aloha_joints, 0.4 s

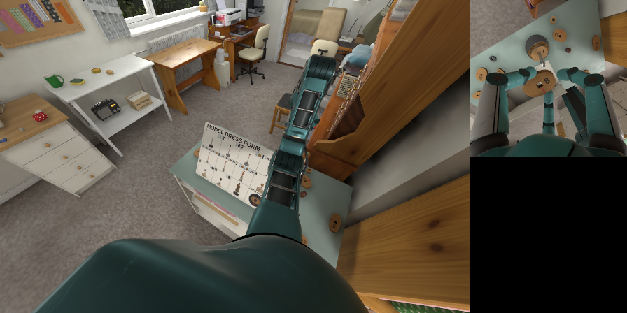R joints -10 62 86 6 -112 157, 624 74 1117, 2 -19 -98, -84 -53 9, 43, tips 0 -32 152, 21 12 151, -28 16 152. Torso joints 644. Base. Head 32 52. Camera 94 40 1532, 52 32 -79, 53 -85 0
[-0.168, 1.077, 1.500, 0.104, -1.953, 2.749, 0.29, 0.000, -0.032, 0.152, 0.021, 0.012, 0.151, -0.028, 0.016, 0.152, 0.644, 0.000, 0.000, 0.000, 0.558, 0.910]

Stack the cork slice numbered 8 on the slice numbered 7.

[-0.146, 1.088, 1.463, 0.117, -1.927, 2.734, 0.20, 0.000, -0.028, 0.151, 0.021, 0.012, 0.151, -0.024, 0.014, 0.151, 0.644, 0.000, 0.000, 0.000, 0.556, 0.910]
